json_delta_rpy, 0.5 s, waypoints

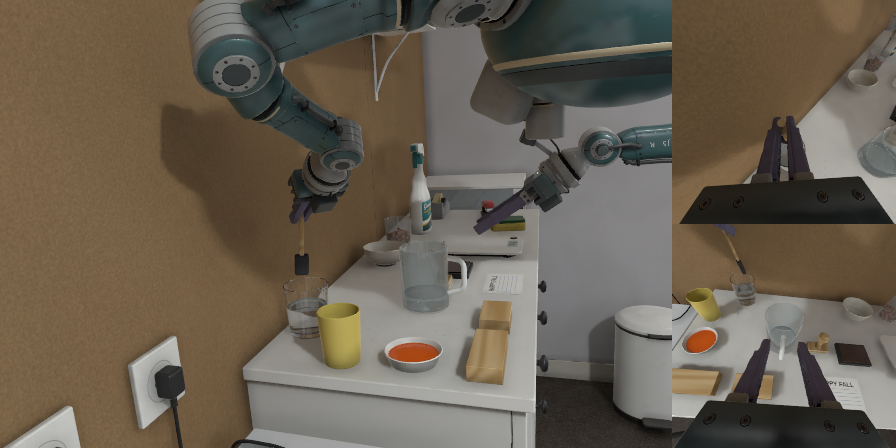R 308 -62 165, 58 58 -57, 71 -71 1, 40. L 402 253 216, 83 0 -55, 0 -100 0, 7. Camera -457 563 393, 90 -39 -21, -42 -91 -8

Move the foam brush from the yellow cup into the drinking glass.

{"right": {"position": {"x": 0.0, "y": -0.2, "z": 0.4}, "rotation": {"roll": 0.3, "pitch": -0.3, "yaw": 0.0}}, "left": {"position": {"x": -11.2, "y": -0.4, "z": -55.0}, "rotation": {"roll": -0.2, "pitch": -7.3, "yaw": -0.4}, "grip": 0.00}}
